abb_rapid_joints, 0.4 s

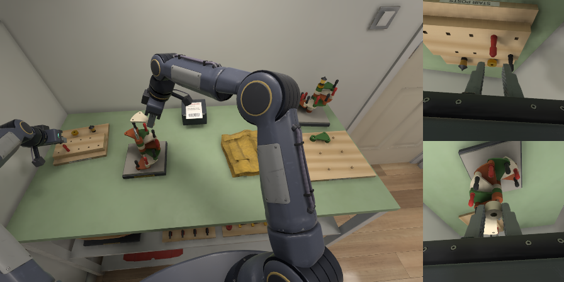R joints -16 52 12 59 -11 63 -46, 605 43 231, 12 38 -92, -95 30 0, 25. L joints 27 55 14 54 -21 33 -19, 727 426 105, 59 -2 -81, 4 100 0, 26. Torso joints 498. Base. Head -15 49. Camera 49 -19 728, 63 -17 -76, -27 -96 0
T_ROB_R: MoveAbsJ [-16.4,51.6,11.5,59.1,-10.7,63.0,-46.2], vmax, fine, tool0;
T_ROB_R: g_MoveTo 25.1;
T_ROB_L: MoveAbsJ [27.2,55.4,13.5,53.7,-21.1,32.5,-18.7], vmax, fine, tool0;
T_ROB_L: g_MoveTo 26.4;
Set_torso [497.9];
Set_base [0.0,0.0,0.0];
Set_head [-15.4,49.2];

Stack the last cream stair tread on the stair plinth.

T_ROB_R: MoveAbsJ [-20.6,62.9,14.8,40.3,-11.2,73.7,-55.0], vmax, fine, tool0;
T_ROB_R: g_MoveTo 17.0;
T_ROB_L: MoveAbsJ [27.2,55.4,13.6,53.8,-21.1,32.5,-18.7], vmax, fine, tool0;
Set_base [0.1,0.0,0.0];
